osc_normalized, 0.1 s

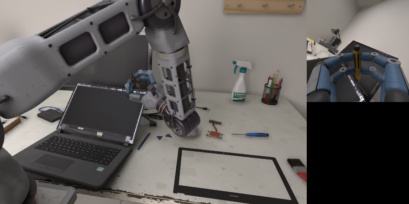R 801 -152 241, 48 80 37, 53 -60 61, 10, tips 18 -13 129, 18 12 129, -18 12 130, -18 -12 130. Base. Camera 45 -363 499, 90 16 -41, 18 -98 1

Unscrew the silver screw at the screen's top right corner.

[-0.003, 0.003, 0.002, -0.080, 0.013, 0.083, 1.00, 0.000, 0.008, -0.013, 0.000, 0.000, 0.000, 0.000, 0.000, 0.000, 0.000, 0.003, -0.007, 0.000, 0.000, 0.000]
